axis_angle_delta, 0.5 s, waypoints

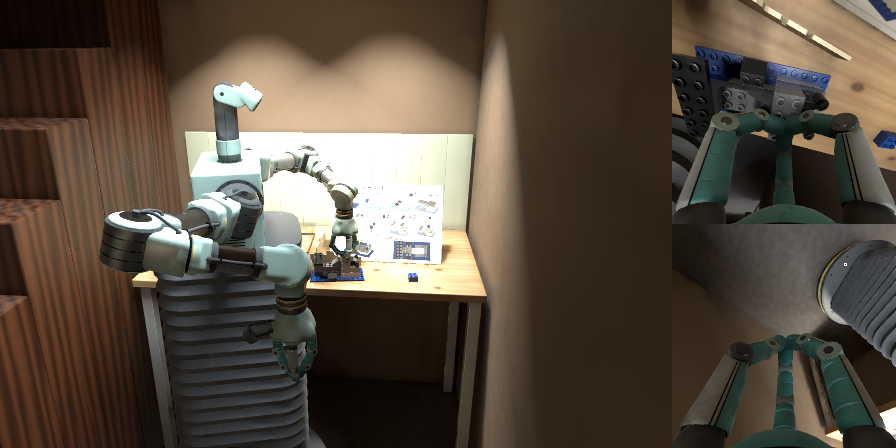R 146 -520 169, 1 0 -100, 14 99 0, 0, tips 0 -6 146, 7 6 146, -6 6 147. L 374 252 75, 2 -1 -100, 81 59 1, 0, tips 0 7 130, 7 -2 129, -5 -3 130. Base. Camera 106 -1402 810, 13 93 -34, 99 -14 -1

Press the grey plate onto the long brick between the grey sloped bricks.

right position: 0.3 0.1 0.1; rotation: -0.83 0.10 0.54 0.3; thumb: 0.0 0.3 -0.2; index: -0.4 -0.2 -0.2; middle: 0.4 -0.3 -0.2
left position: -0.1 0.3 0.2; rotation: 0.28 0.95 0.13 0.9; gripper: 1.4; thumb: 0.0 -1.6 -1.1; index: -2.2 1.1 -1.9; middle: 2.2 1.2 -2.0
base: -0.1 0.0 0.0
